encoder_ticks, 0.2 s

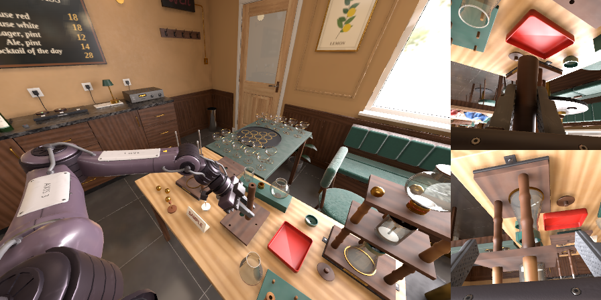R joints 106 67 -124 61 -57 58 27, 549 -438 212, 24 67 -70, -94 34 1, 110. L joints 102 75 -108 123 -41 16 71, 452 133 239, 21 -68 -70, 96 30 0, 22. Torso joints 705. Base. Head 30 33. Camera 132 44 696, 72 42 -55, 51 -86 0
3255,2807,635,2747,1403,2706,2350,110,3204,2898,822,3449,1587,2235,2855,22,705,0,0,2048,2393,2422

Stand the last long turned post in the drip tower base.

3255,2807,635,2747,1403,2705,2351,110,3227,2974,852,3438,1534,2258,2863,1,705,0,0,2048,2394,2423
